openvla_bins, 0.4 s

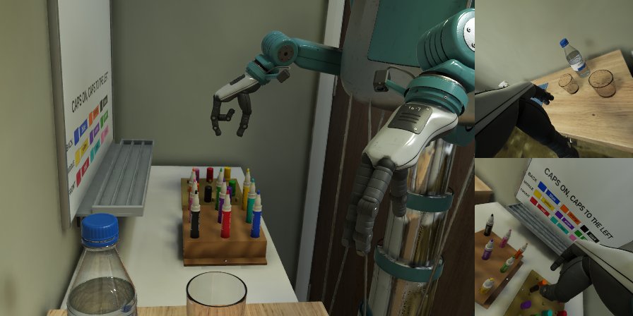R -20 -65 1050, -7 95 30, -100 -4 -9, 21, tips 15 21 124, 15 72 126, 6 43 74. L 161 72 502, -6 95 30, 66 -19 72, 96, tips 15 12 123, 21 -106 124, 4 -106 125. Base. Camera 466, 6 -95 -30

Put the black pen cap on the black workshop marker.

113 160 150 130 107 121 57 128 128 128 128 128 128 128 128 128 128 128 128 128 128 128 255 128 128 128 128 128 128 128 128 128 128 128 128
